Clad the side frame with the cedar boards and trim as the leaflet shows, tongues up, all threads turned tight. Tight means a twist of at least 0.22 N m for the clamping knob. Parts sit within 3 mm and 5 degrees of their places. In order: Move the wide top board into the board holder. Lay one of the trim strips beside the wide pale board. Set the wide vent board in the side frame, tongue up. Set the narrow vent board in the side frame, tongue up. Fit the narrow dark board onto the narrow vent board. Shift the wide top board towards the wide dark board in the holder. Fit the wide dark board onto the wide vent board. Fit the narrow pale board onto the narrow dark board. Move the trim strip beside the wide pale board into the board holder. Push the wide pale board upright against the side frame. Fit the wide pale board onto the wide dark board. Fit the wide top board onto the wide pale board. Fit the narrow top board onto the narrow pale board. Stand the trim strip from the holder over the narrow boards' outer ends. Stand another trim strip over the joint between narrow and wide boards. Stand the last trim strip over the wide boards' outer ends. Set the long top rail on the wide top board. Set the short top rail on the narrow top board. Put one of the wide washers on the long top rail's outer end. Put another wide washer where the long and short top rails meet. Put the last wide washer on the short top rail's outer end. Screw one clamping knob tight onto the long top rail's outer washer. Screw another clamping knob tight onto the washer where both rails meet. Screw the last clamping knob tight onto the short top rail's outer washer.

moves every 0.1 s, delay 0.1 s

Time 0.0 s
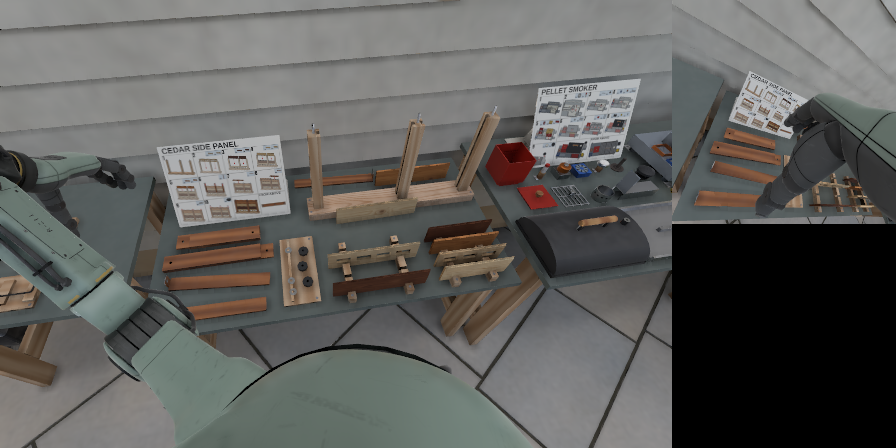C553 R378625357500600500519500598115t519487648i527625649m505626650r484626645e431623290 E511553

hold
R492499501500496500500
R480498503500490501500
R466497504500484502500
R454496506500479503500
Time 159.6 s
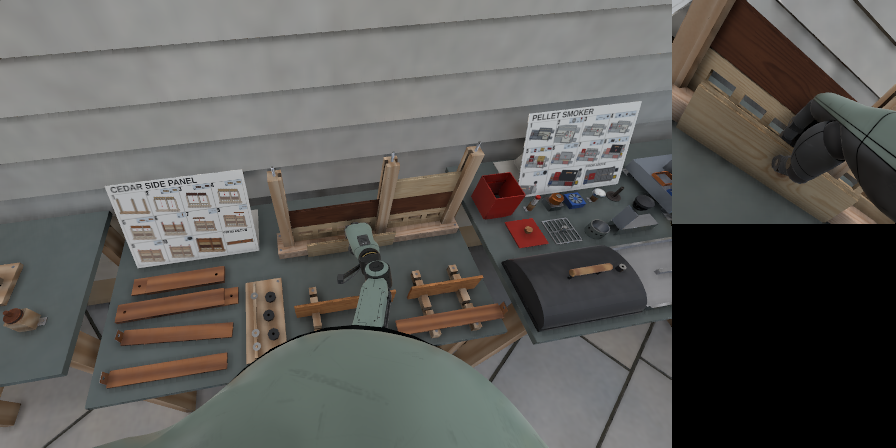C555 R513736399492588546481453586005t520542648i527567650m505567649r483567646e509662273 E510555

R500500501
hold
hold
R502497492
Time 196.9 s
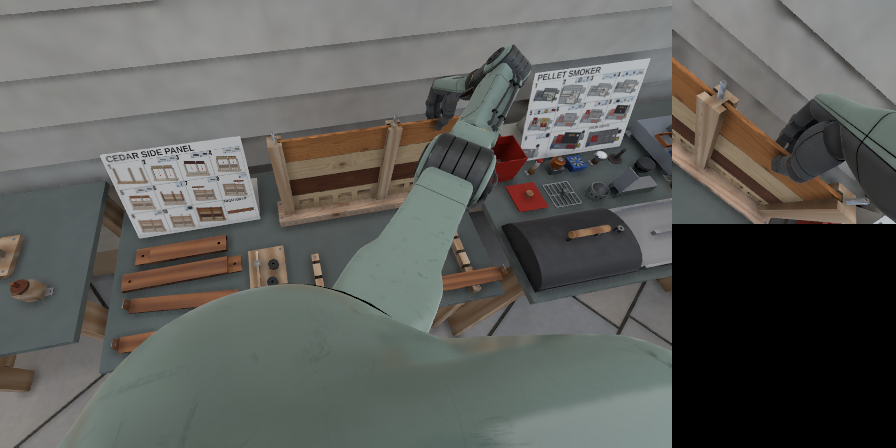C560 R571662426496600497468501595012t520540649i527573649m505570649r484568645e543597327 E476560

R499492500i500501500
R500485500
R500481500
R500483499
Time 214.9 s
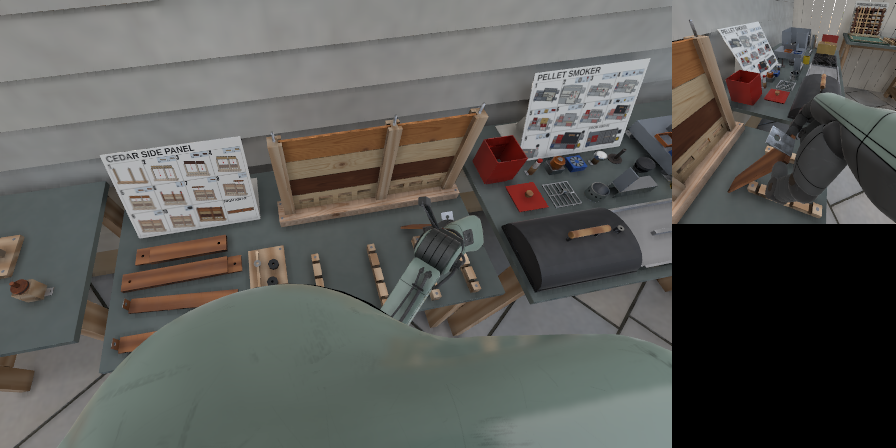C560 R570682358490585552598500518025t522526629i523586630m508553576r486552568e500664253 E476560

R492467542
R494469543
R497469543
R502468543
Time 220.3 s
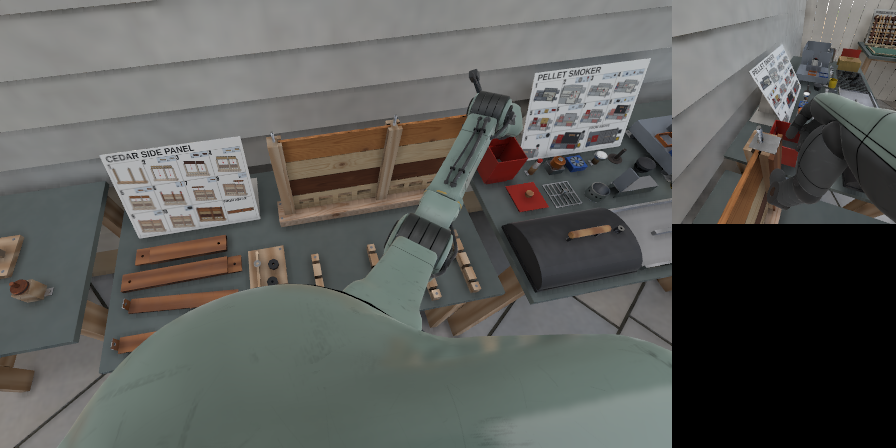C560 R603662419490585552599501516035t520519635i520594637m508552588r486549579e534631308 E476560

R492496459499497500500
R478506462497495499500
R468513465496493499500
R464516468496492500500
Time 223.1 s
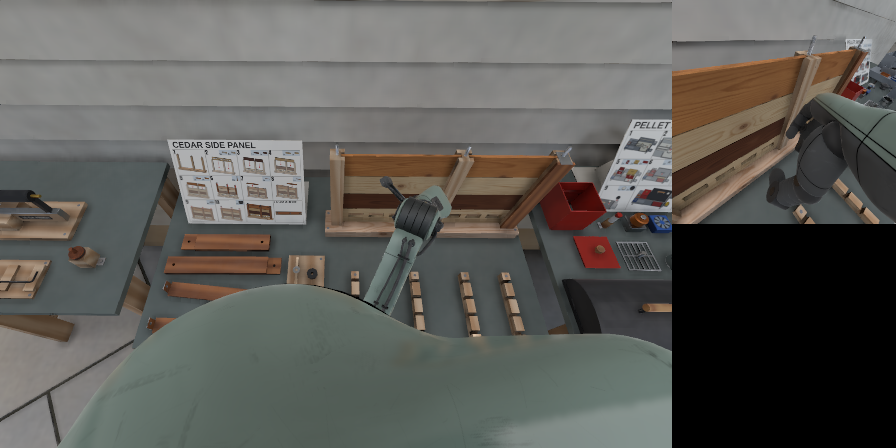C560 R551684367480593532586500552035t520519635i520594637m508552589r486548579e502664256 E476560

B507500512
R502499498
hold
R501499499
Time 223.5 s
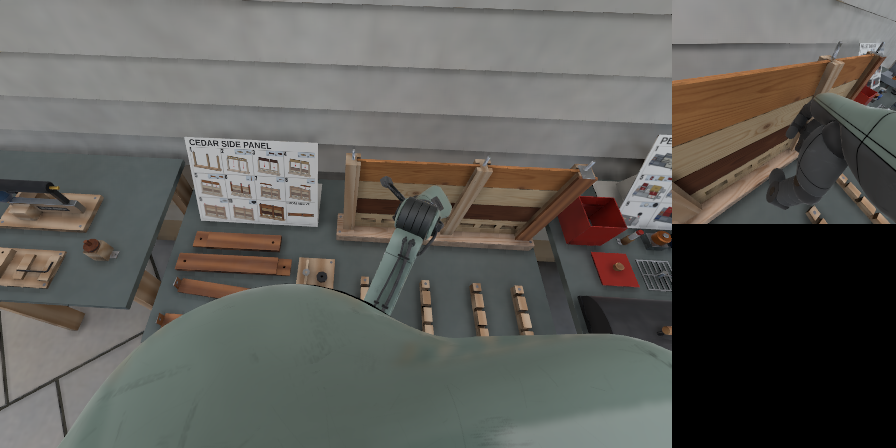C560 R551685367480593532586500551035t520519635i520594637m508552589r486548579e501664258 E476560

hold
hold
R487504497499498499500t500501499
R474508494498495499500t500504499i500497499m500500499r500500499
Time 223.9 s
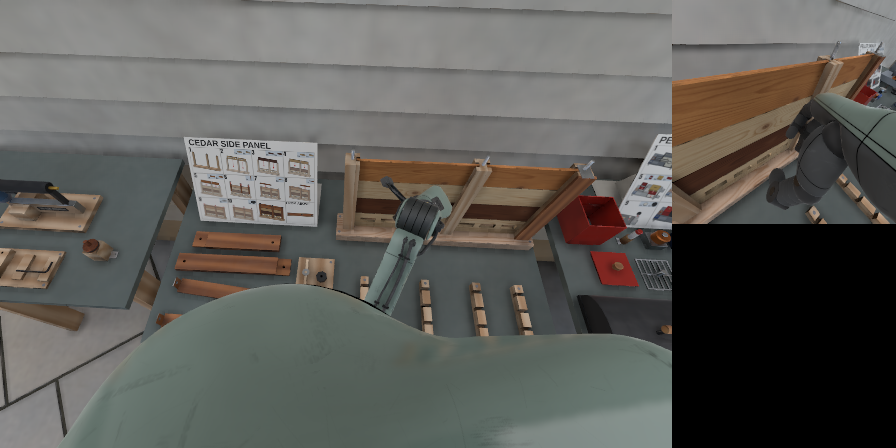C560 R551685367480593532586500552035t520519635i520594637m508552589r486548579e501664258 E476560

R461512491497493498500t501501498i501499498m500500501r500500501
R452515490497492498500t500502500i500498500m500500501r500501500
R448517489497491498500t500504499i500496499m500500498r500501498
R449517489497490498500t500500501i500500499m499500500r501500500
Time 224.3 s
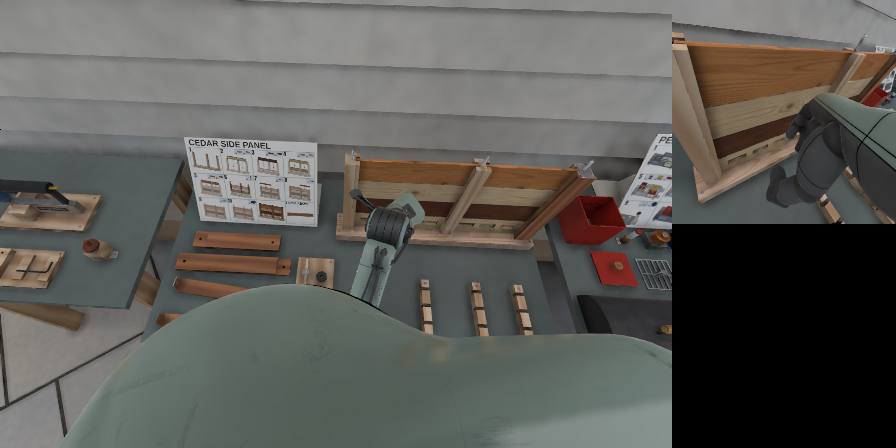C560 R532691363480595526580500560032t521521634i521592636m508552590r486549579e496665250 E476560

R449516489497490498500t500501500i500498499m500500499r500500499
R449516489497491498500t501503499i501497499m500500496r500500496
R449517489497491497500t501498498i500502499m500500501r500500501
R448517489497490497500i500503499m500500502
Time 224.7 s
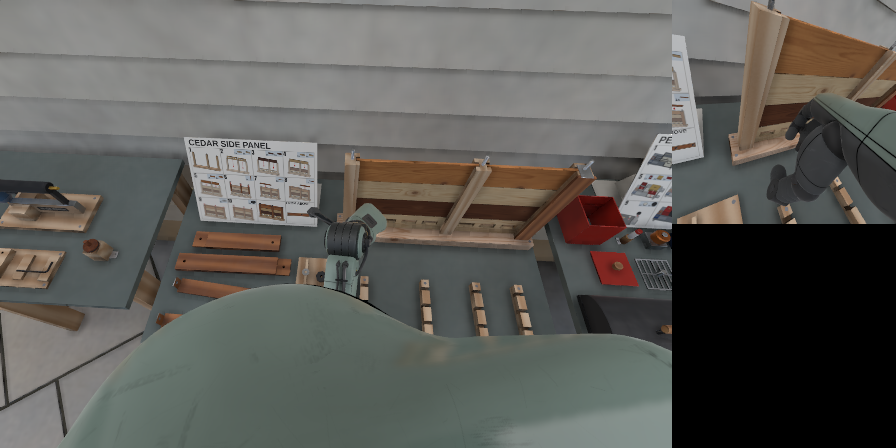C560 R507699357482597518569499572027t521524633i522588634m508552586r487549576e494665238 E476560

R448516489497490498500
R449517489497491498500
R449517489497491497500
R448517488497490497500
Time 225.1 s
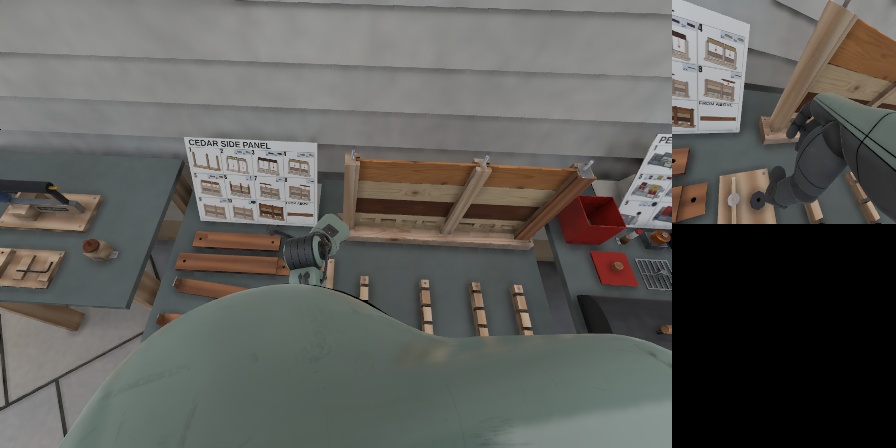C560 R487705353485598512560499580032t521521632i521592634m508552589r487549580e495664235 E476560

R448517487497490498500
R449516487498490498500
R449517487498490498500
R449517487498491497500
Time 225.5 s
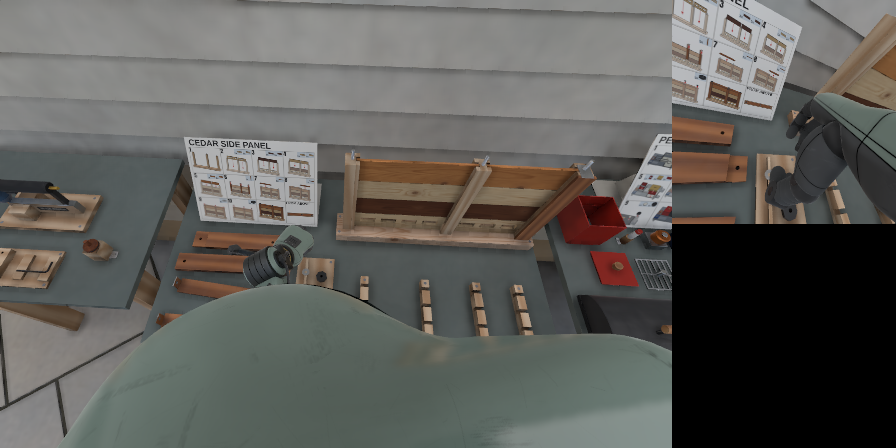C560 R462714346489599506546499589033t521520632i521592634m508552589r487549580e498665237 E476560

R448517487499491497500
R448518486499490498500
R449518486498490498500
R449517487498491497500
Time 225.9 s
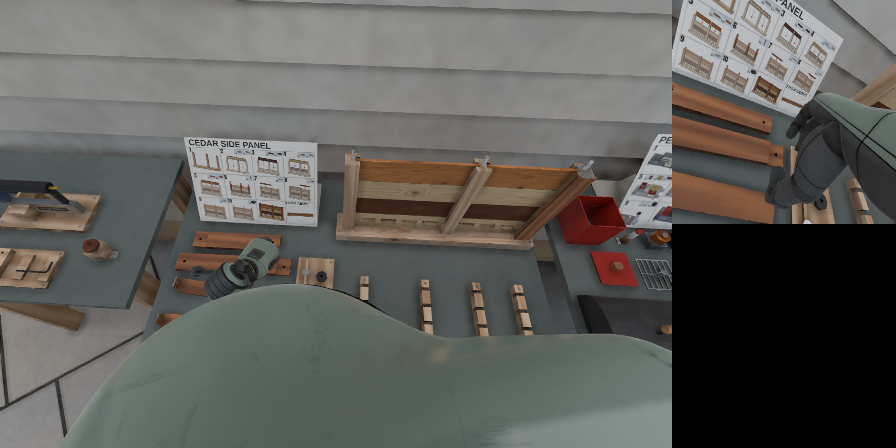C560 R439722340494600504532498595033t521520632i521592634m508552589r487549580e495665244 E476560

R448517488499491497500
R449518487499491497500
R454525488499491497500
R462531490499493498500
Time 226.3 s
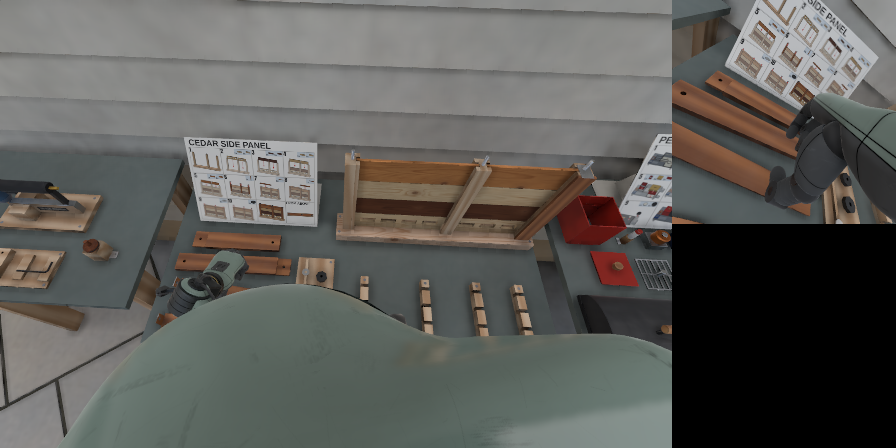C560 R418731334500600503519497598033t521520632i521592634m508552589r487549580e485664251 E476560

R478531494499496500500
R492526498
R500516500
hold
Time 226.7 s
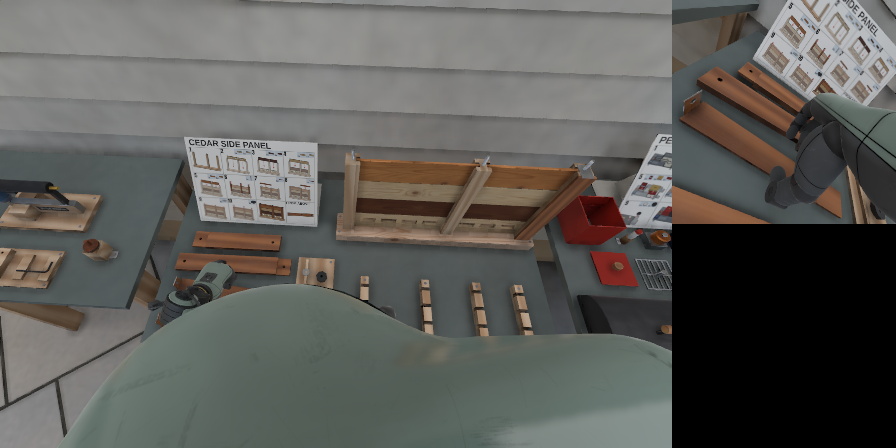C560 R412741332501600502516498599033t522520632i521592634m508552589r487549580e480663254 E476560

hold
hold
R501511501
R503521501
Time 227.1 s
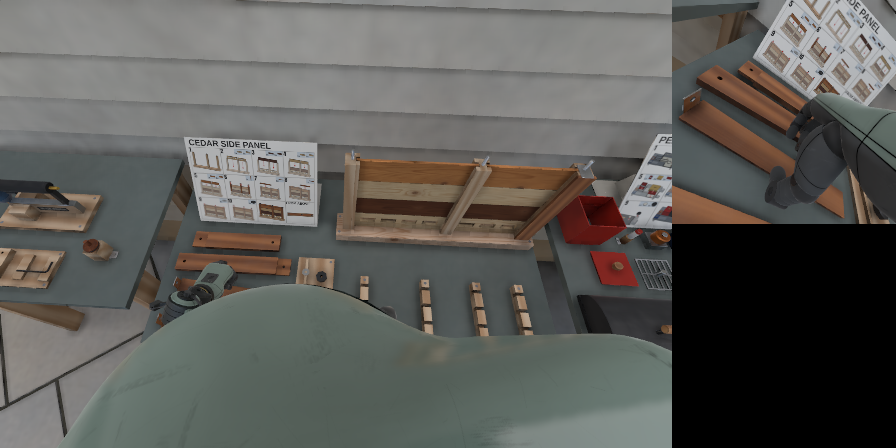C560 R412744333500600502516498599033t522520632i521592634m508552589r487549580e480663254 E476560

R503524501
R501521500
R500512500
hold
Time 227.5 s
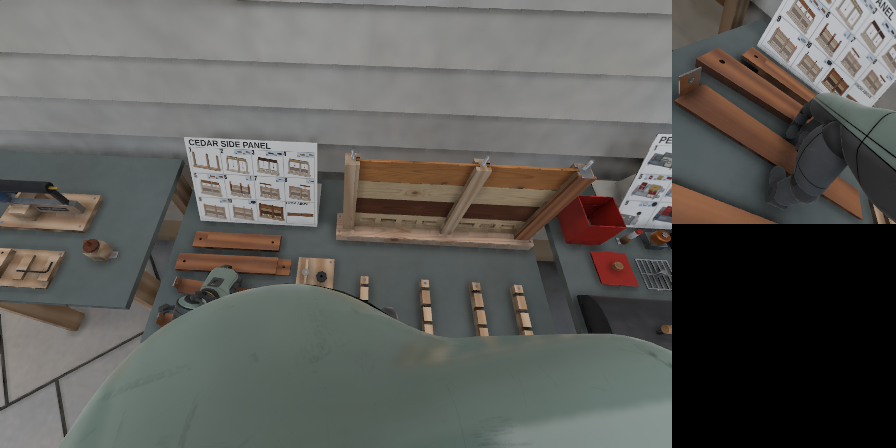C560 R413752333500600502516498599033t522520632i521592634m508552589r487549580e478663255 E476560

R500500500
hold
Rt500502497i500499497
Rt501506497i501495497
hold
Ri501496499
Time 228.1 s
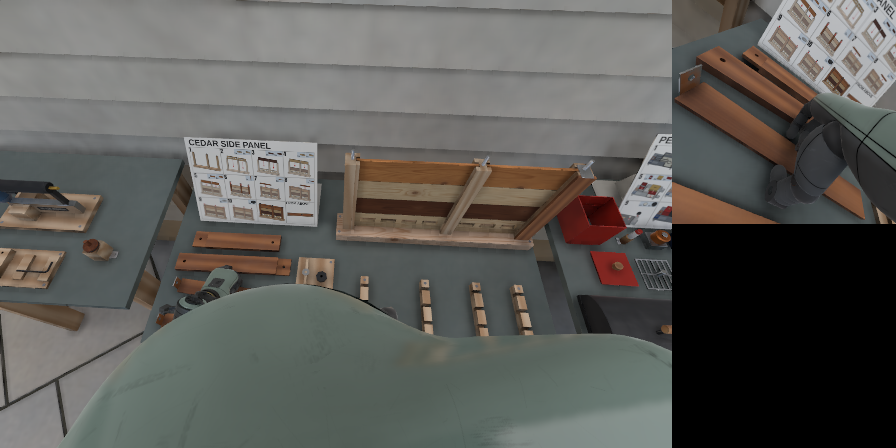C560 R412752333500600502516498599027t522524629i522589631m508552589r487549580e477663256 E476560

Ri500496500
Ri501495500
Ri500499500
Rt500504499i501497499m500500499r500500499
R500501500m500500497r500500497
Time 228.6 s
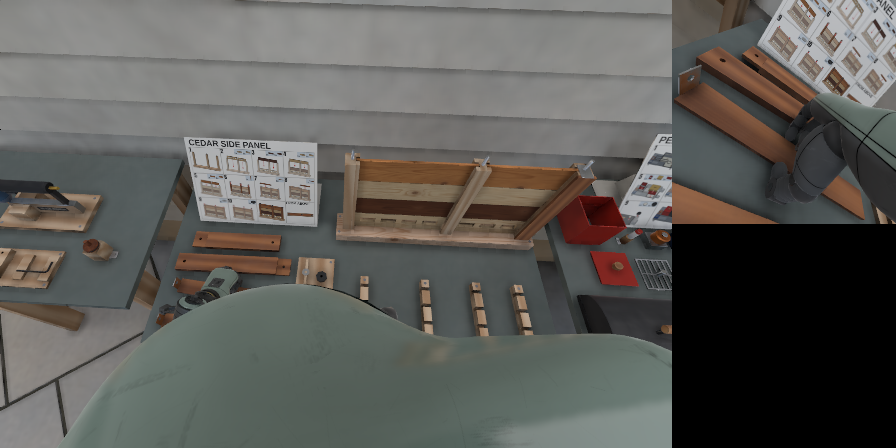C560 R412752333500600502516498599024t522525629i523585631m508552589r487549580e477663256 E476560

Rt500505499i500496499m500500496r500500496
Rm500500496
Rt500506498i500495498m500500496r500500497
Rt500507498i501494498m500500496r500501497
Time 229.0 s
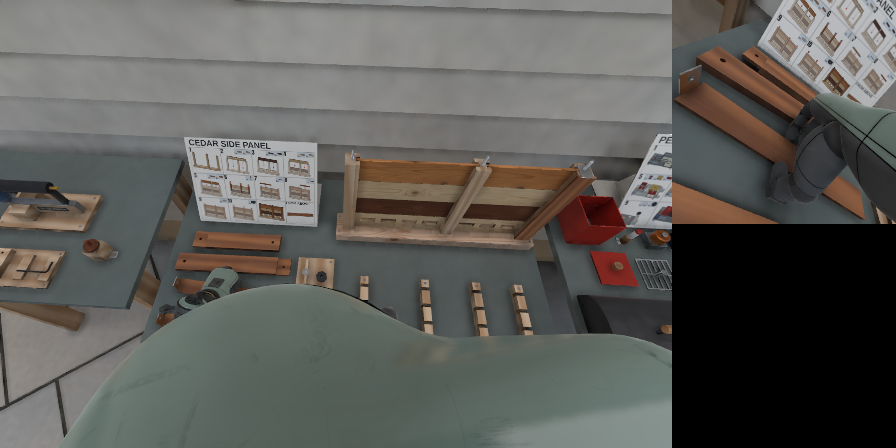C560 R412752333500600502516498599024t522526629i522585631m508553585r487549576e477663256 E476560

R500499500
R500496500t500508498i501493498m500500497r500501497
R500492500
R500487500t501509497i501492497m500501497r500501497
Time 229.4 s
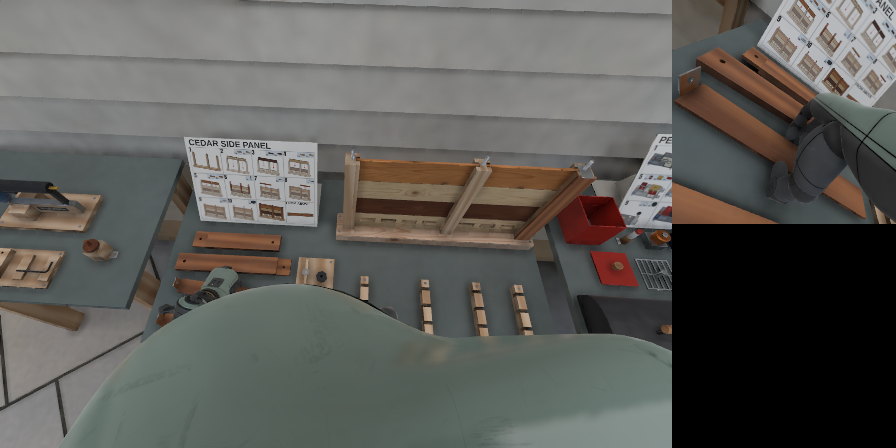C560 R412750333500600502516498599024t522526629i522585631m508553580r487550572e478663255 E476560

R500485500t501510497i501491497
R500490500i502490497m500501497r499501498
hold
Rr500501498
